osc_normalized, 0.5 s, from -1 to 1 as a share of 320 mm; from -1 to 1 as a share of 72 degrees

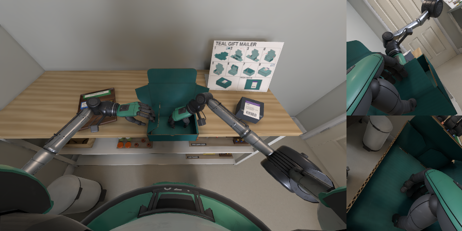R 433 -13 19, 0 -4 -100, -1 100 -4, 45, tips 15 17 124, 21 77 126, 4 77 125, -13 77 121, -28 79 109. L 395 138 109, 3 -60 -80, -4 80 -60, 45, tips 15 -17 124, 21 -77 125, 4 -77 126, -13 -77 121, -27 -80 109. Base. Head 2 50. Camera 99 5 561, 60 3 -80, 4 -100 0

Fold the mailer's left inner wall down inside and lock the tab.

[0.000, 0.000, 0.000, 0.000, 0.000, 0.000, 0.37, 0.000, 0.000, 0.000, 0.000, 0.000, 0.000, 0.000, 0.000, 0.000, 0.000, 0.000, 0.000, 0.000, 0.000, 0.000, -0.003, -0.027, -0.143, 0.386, 0.018, -0.005, 0.05, 0.000, 0.000, 0.000, 0.000, 0.001, 0.003, -0.002, 0.004, -0.001, 0.000, 0.000, 0.000, 0.000, 0.000, 0.000, 0.000, 0.000, 0.000, 0.000, 0.000]
